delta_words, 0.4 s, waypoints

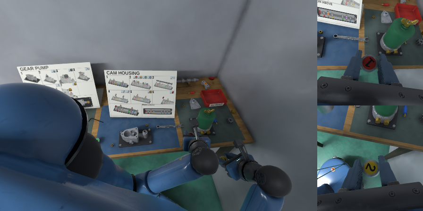R 275 604 196, -13 84 53, 89 -14 44, 36. L 146 570 291, 6 68 73, 100 -3 -5, 36. Base. Camera 768, 0 78 63, 100 0 0

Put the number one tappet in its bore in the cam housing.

R left 1 close 35 L left 1 close 36 B448558500
